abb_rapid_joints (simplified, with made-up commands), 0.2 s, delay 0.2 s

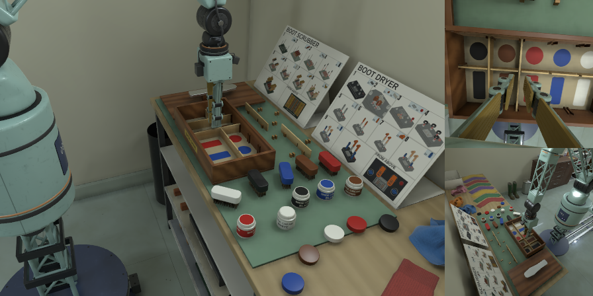R joints -1 44 126 0 10 4, 637 5 892, 0 0 -100, -7 -100 0, 24. Torso joints 222. Base. Camera 229 -1028 1525, 32 76 -56, 92 -39 0
MoveAbsJ [-0.5,44.0,126.3,-0.2,9.7,4.5], v10, fine, tool0;
g_MoveTo 24.0;
Set_torso [222.3];
Set_base [0.0,0.0,0.0];

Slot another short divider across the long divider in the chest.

MoveAbsJ [-1.5,42.5,121.8,0.5,16.0,21.2], v150, fine, tool0;
